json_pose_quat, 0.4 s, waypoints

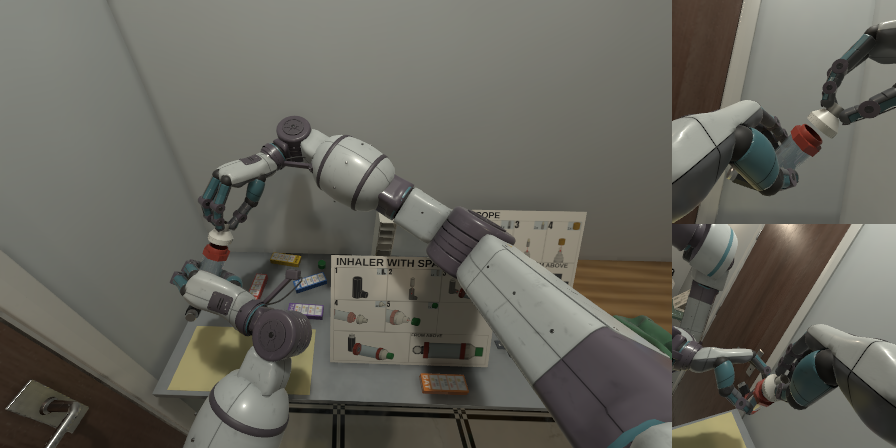R 584 218 375, -39 41 -82, -52 64 57, 11, tips 22 43 153, 34 75 155, 8 73 154. L 524 269 272, 75 47 -47, 16 -81 -56, 40, tips 25 -26 153, 34 -86 155, 9 -85 155. Base. Camera 137 -3 737, 76 -3 -65, -5 -100 0
{"right": {"position": [0.584, 0.218, 0.375], "rotation": [0.120, 0.325, -0.897, -0.274], "gripper": 0.011, "thumb": [0.022, 0.043, 0.153], "index": [0.034, 0.075, 0.155], "middle": [0.008, 0.073, 0.154]}, "left": {"position": [0.524, 0.269, 0.272], "rotation": [0.302, -0.855, 0.055, -0.418], "gripper": 0.040, "thumb": [0.025, -0.026, 0.153], "index": [0.034, -0.086, 0.155], "middle": [0.009, -0.085, 0.155]}, "base": [0.000, 0.000, 0.000]}

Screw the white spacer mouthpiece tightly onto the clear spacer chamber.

{"right": {"position": [0.579, 0.218, 0.365], "rotation": [0.120, 0.318, -0.890, -0.303], "gripper": 0.000, "thumb": [0.024, 0.056, 0.149], "index": [0.032, 0.065, 0.152], "middle": [0.008, 0.069, 0.152]}, "left": {"gripper": 0.025, "thumb": [0.027, -0.064, 0.141], "index": [0.032, -0.068, 0.149], "middle": [0.007, -0.067, 0.147]}}
